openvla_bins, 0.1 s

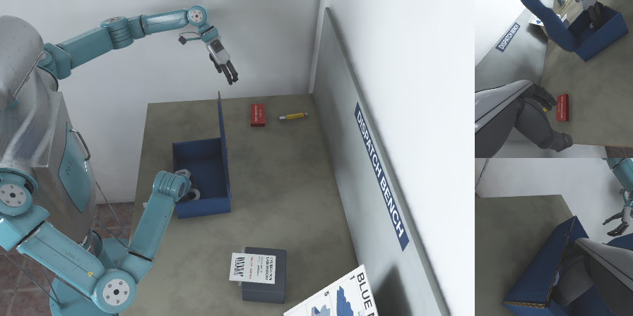R -146 116 1252, 27 61 74, -9 -75 65, 50, tips 16 15 125, 22 80 125, 4 79 126. L -43 -296 1437, 21 56 81, -56 -60 56, 62, tips 15 -8 124, 21 -86 126, 4 -85 125. Base. Camera 1046, -3 -65 -76

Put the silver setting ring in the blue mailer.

128 128 128 128 128 128 133 129 127 128 128 130 128 128 130 128 128 128 128 128 128 128 167 128 128 128 128 128 128 128 128 128 128 128 128
